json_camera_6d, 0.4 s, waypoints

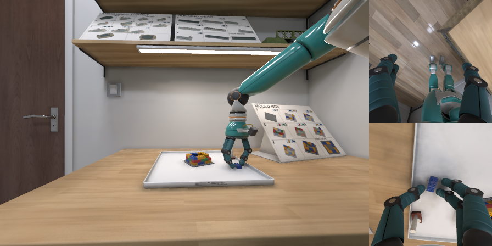R 191 142 446, -1 100 0, -95 -1 -30, 26, tips 0 -20 145, 12 29 147, -12 18 147. L -377 -57 59, 0 100 0, 70 0 72, 126, tips 0 75 145, 12 -74 147, -12 -74 147. Base. Head -46 0. Camera 162, 0 -100 0
{"right": {"position": [0.191, 0.142, 0.446], "rotation": [0.298, -0.001, -0.955, -0.955, -0.012, -0.298], "gripper": 0.026, "thumb": [0.000, -0.020, 0.145], "index": [0.012, 0.029, 0.147], "middle": [-0.012, 0.018, 0.147]}, "left": {"position": [-0.377, -0.057, 0.059], "rotation": [-0.718, 0.001, 0.696, 0.696, 0.001, 0.718], "gripper": 0.126, "thumb": [0.000, 0.075, 0.145], "index": [0.012, -0.074, 0.147], "middle": [-0.012, -0.074, 0.147]}, "base": [0.000, 0.000, 0.000], "head": [-0.800, -0.001]}

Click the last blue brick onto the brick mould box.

{"right": {"position": [0.191, 0.141, 0.447], "rotation": [0.298, -0.004, -0.955, -0.955, -0.014, -0.298], "gripper": 0.014, "thumb": [0.000, -0.013, 0.146], "index": [0.012, 0.021, 0.147], "middle": [-0.012, 0.011, 0.147]}, "left": {"position": [-0.377, -0.057, 0.060], "rotation": [-0.718, 0.001, 0.696, 0.696, 0.001, 0.718], "gripper": 0.126, "thumb": [0.000, 0.075, 0.145], "index": [0.012, -0.074, 0.147], "middle": [-0.012, -0.074, 0.147]}, "base": [0.000, 0.000, 0.000], "head": [-0.798, -0.001]}
